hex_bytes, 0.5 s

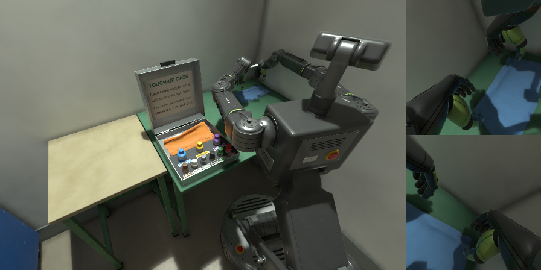R 387 625 1245, 3 100 4, -46 -2 89, 50, tips 15 14 124, 21 79 126, 4 79 126, -13 79 122, -27 81 110. L 245 626 1156, 7 100 2, 11 1 -99, 54, tips 14 -12 124, 21 -82 125, 4 -81 125, -13 -82 121, -27 -85 109. Base. Camera 1497, 0 68 73, 100 1 0

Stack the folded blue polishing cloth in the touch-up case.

780869A1083C8008197A880080080080080080080080080080080080080080080084377A9FB7DD80C7EB6768008008008007F48008008008008007F4800800800800800800800
